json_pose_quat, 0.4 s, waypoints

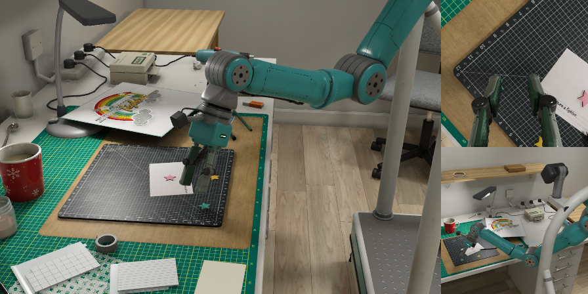R 869 520 796, 26 34 -90, 79 -61 0, 33. Camera 711 1449 1344, 10 -89 -45, -99 -11 0
{"arm": {"position": [0.869, 0.520, 0.796], "rotation": [0.096, -0.876, -0.430, -0.197], "gripper": 0.033}}

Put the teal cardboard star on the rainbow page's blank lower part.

{"arm": {"position": [0.849, 0.544, 0.775], "rotation": [0.100, -0.870, -0.441, -0.199]}}
